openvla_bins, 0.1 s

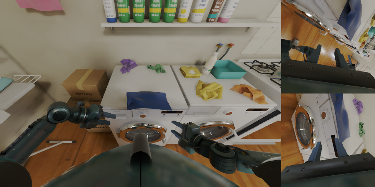R 172 173 480, -37 -11 92, 1 -99 -12, 40. L -153 132 475, 63 33 70, 67 -69 -28, 41. Base. Head 0 45. Camera 1357, 0 -71 -71

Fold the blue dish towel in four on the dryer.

128 127 130 131 130 129 99 125 127 127 131 128 134 106 128 128 128 128 128
